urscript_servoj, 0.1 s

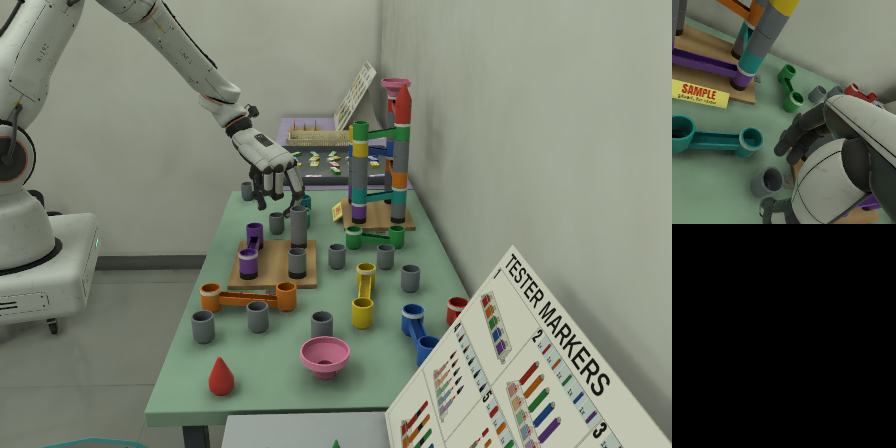R joints -42 32 103 -65 62 101, 574 284 72, 0 0 -100, 72 -69 0, 58, tips 22 27 176, 34 106 178, 9 106 178, -14 57 94, -30 56 84. Torso joints 528. Base. Camera 359 -988 556, 26 89 -38, 96 -28 0
servoj([-0.7284, 0.5650, 1.7908, -1.1384, 1.0908, 1.7688])
rq_move(146)
set_thumb([0.022, 0.027, 0.176])
set_index([0.034, 0.106, 0.178])
set_middle([0.009, 0.106, 0.178])
set_ring([-0.014, 0.057, 0.094])
set_little([-0.030, 0.056, 0.084])
set_torso([0.528])
set_base([0.000, 0.000, 0.0000])

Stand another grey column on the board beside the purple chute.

servoj([-0.7292, 0.5951, 1.7936, -1.1501, 1.0645, 1.8097])
rq_move(160)
set_thumb([0.022, 0.031, 0.176])
set_index([0.034, 0.102, 0.178])
set_middle([0.009, 0.101, 0.178])
set_ring([-0.014, 0.057, 0.093])
set_little([-0.030, 0.056, 0.085])
set_base([0.000, 0.000, -0.0001])
